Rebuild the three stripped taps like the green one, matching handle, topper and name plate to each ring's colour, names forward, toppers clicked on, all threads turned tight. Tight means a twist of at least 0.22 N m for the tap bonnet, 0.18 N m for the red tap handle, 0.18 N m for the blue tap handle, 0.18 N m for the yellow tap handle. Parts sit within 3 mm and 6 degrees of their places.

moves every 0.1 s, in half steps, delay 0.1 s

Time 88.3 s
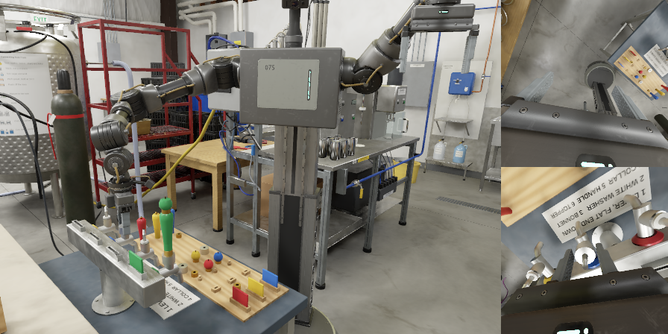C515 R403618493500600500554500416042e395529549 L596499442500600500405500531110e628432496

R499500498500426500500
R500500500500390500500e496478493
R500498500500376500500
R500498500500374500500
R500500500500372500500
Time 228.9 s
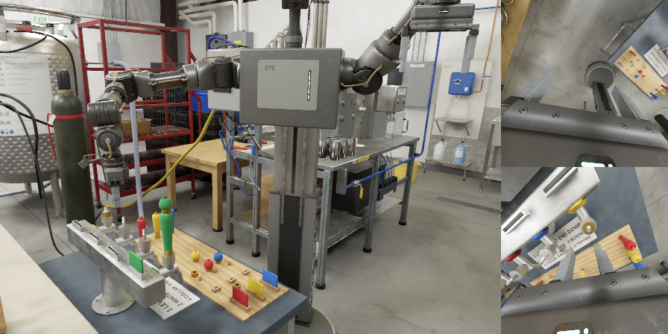C515 R393606514500600500459500591037e383514568 L596499443500600500405500531110e628432496

R609558485502524499500
R609560481502522499500
R604564479500520500500
R605566476499520498500
R602568476499518498500e553556439
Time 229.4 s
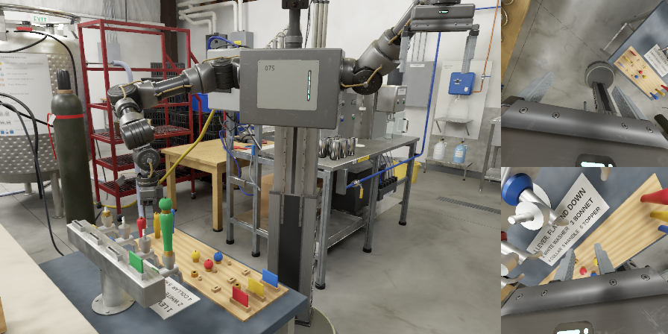C515 R421621510500600501478499598037e390527555 L596499442500600500405500531110e628432496

R601570475500518500500
R597570473500516500500
R595572471500516500500
R578570475498514501500
R556568483498514501500
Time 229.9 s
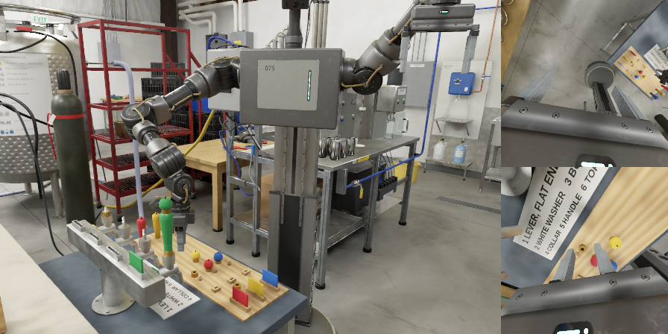C515 R446639503500600501494499600037e407542540 L596499442500600500405500531110e628432496

R528556493499510498500
R512540498499506498500
R500522500
hold
hold
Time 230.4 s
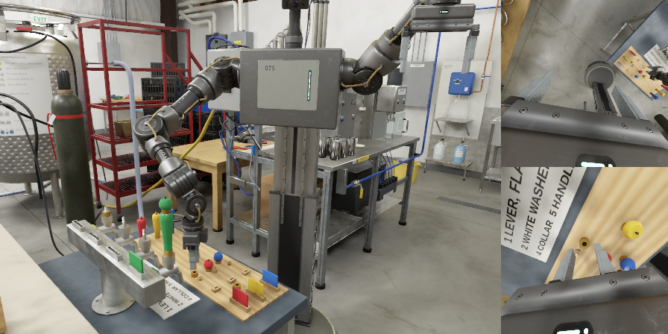C515 R454652501500600500502500600037e416551538 L596499442500600500405500531110e628432496

hold
hold
hold
R500504500
R500522500
